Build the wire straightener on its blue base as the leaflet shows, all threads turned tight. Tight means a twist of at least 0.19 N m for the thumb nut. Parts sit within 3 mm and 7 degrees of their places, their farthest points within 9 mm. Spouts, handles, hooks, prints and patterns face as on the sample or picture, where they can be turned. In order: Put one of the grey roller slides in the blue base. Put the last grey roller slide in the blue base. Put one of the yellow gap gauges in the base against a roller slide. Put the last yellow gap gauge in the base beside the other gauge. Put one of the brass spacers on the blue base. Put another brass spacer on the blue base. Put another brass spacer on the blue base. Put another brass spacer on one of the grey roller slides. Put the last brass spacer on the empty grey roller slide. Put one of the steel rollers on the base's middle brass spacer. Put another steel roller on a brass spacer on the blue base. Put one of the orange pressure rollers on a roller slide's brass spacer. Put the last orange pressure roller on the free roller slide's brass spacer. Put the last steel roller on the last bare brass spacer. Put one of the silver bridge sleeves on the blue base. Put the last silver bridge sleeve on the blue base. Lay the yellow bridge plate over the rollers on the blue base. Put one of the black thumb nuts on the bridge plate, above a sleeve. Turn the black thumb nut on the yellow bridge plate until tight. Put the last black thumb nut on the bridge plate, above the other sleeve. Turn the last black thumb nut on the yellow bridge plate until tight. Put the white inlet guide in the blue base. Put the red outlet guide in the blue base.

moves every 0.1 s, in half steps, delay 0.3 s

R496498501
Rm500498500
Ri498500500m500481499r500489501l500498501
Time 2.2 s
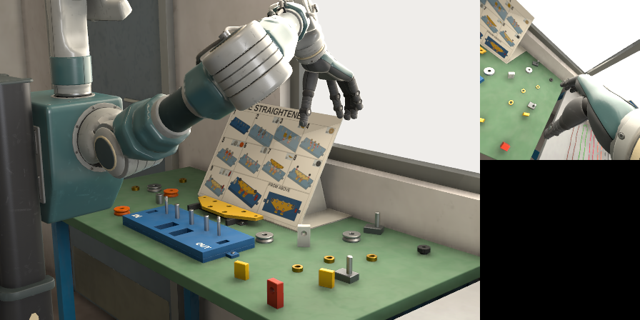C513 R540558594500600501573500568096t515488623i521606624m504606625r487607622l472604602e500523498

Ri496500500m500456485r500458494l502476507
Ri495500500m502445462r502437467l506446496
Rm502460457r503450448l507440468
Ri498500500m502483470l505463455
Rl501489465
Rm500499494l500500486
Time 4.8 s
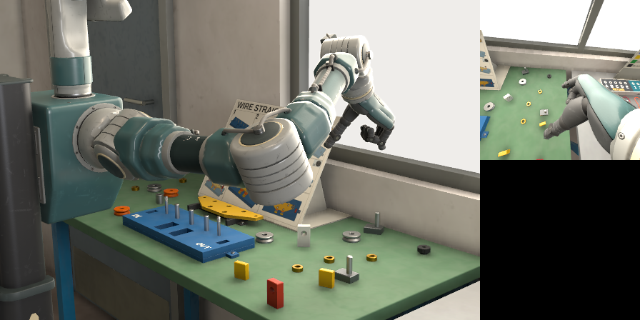C513 R556571589473587541594514532072t515488623i515606624m506543574r490540566l479539560e508555493

R494526591505508522500e546518568
R488522600502506519500e547518574
R482518607497504516500e548510587
R478508610493504511500e546492590
R471500610490504506500e541480593
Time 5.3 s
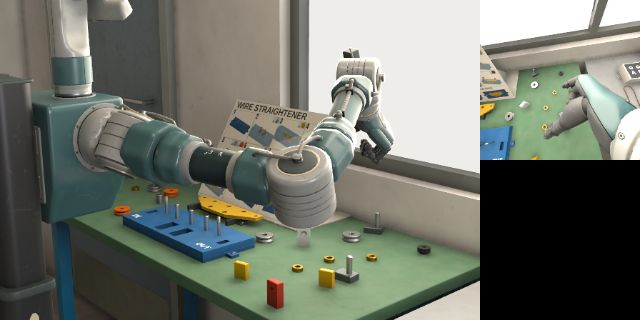C513 R557580609459576551591532525072t515488623i515606624m506543574r490540566l479539560e520568506

R467494603485506501500e536464598
R465492595482506496500
R467494583479506493500
R471500567475508492500
R479500551471510492500
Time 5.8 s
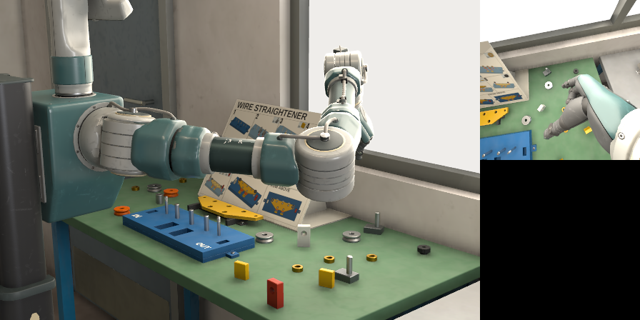C513 R552582633455576547589540520072t515488623i515606624m506543574r490540566l479539560e531566530

R484500533470514489500
R494500517470516487500e485360531
R503498503472518488500e477340520
R520490486470522485500e471350522
R527484479471526483500e471396530
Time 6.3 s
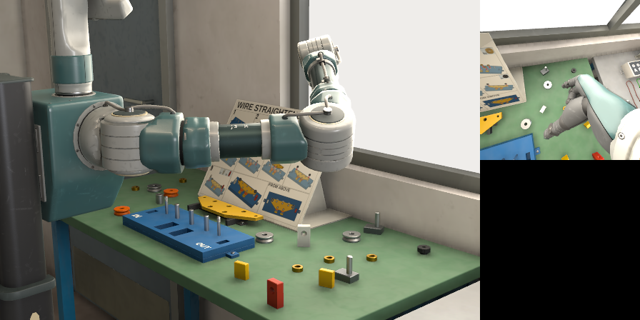C513 R547582649465589530593536502072t515488623i515606624m506543574r490540566l479539560e535560554

R527486479475522482500e474430533
R527482479479520483500e476442525
R528476475481520484500e475448521
R526472473483518484500e475454519
R524472475485518484500e476460515
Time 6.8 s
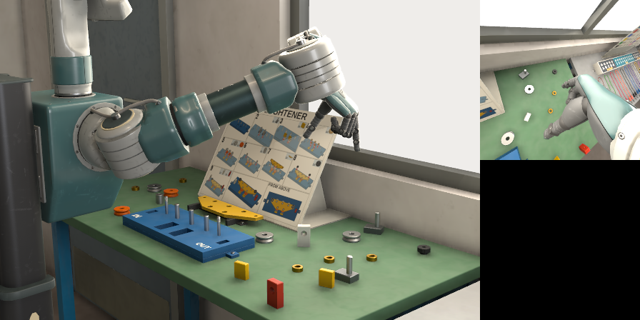C513 R553580646480597514595522479072t515488623i515606624m506543574r490540566l479539560e529531561

R522472476489516485500e480466514
R519474480491514486500e483472511
R515478481492512488500e486478507
R509482486493508492500e488484508
R507486489497506495500e493490505
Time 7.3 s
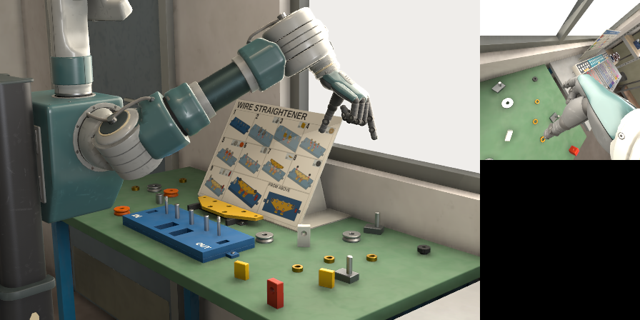C513 R560574639493600504593508463072t515488623i515606624m506543574r490540566l479539560e523520565

Re495494503
R498496498
hold
hold
hold
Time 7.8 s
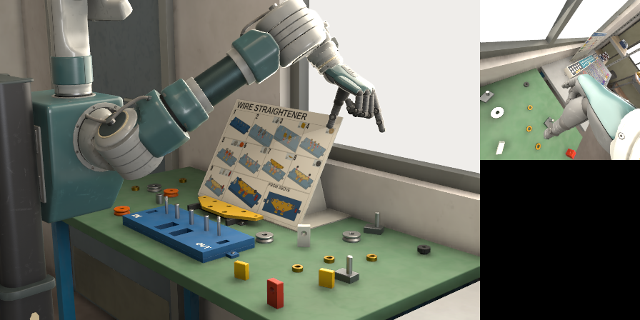C513 R563570636499600500590501457072t515488623i515606624m506543574r490540566l479539560e520515566

hold
hold
R494498501
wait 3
R502494511502500498500t500504501i500497501
R510492527505500495500t500509502i500491502
R525496555511500494500t500511501i500489501
R536510576516500491500t500513500i500488500
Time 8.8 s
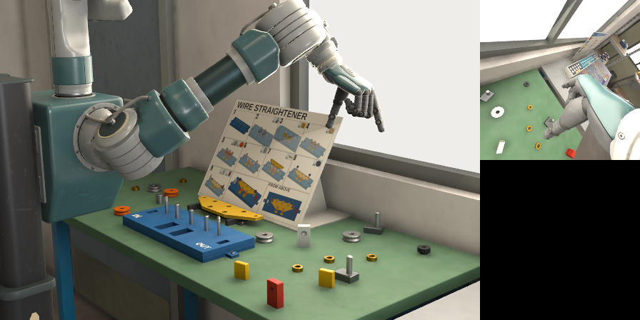C513 R563570636500600500590501457072t515488623i515606624m506543574r490540566l479539560e520515566

R543538585518500492500t500510500i500489500
R540564580519500490500t500511500i500488500
R535586571516500491500t500513500i500487500e517568553
R529594562516500491500t500511500i500488500
R526602557514500493500t500510500i500488500
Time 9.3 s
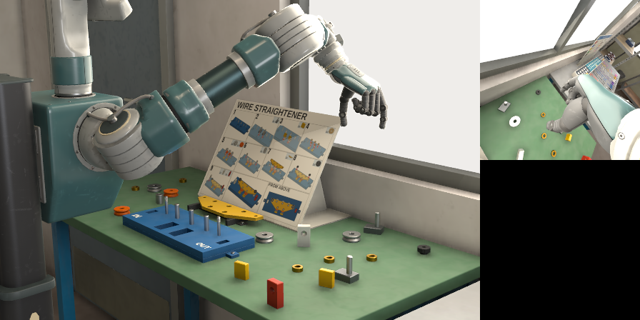C513 R569571648504600509590500457050t515502625i515591625m506543574r490540566l479539560e520520576

R525602555514500493500t500509500i500495500
R525604555514500493500t500508500i500495500
R523606552514500493500t501507498i501489498m500500499r500500499l500500499e492576554
R521608546511500494500t500501500i500498500m500501500r500501500l501500500e488580555
R518606541510500494500t500506499i500495499m500501500e484588552
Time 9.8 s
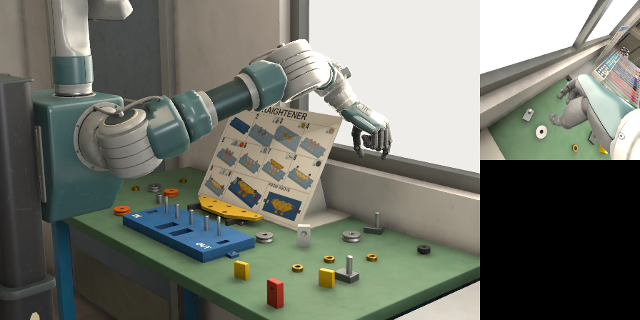C513 R579593665510597521590500457024t515519625i516572626m506543574r490540566l479539560e523536589

R511592525t501518495i502485495m500500498r500500498l500500498e488584536
R502572509t499499500i499502500m500500501r500499500l499500500
R498540500502500498500l500500501
R496518499i498511503r500500501
Rt500496501
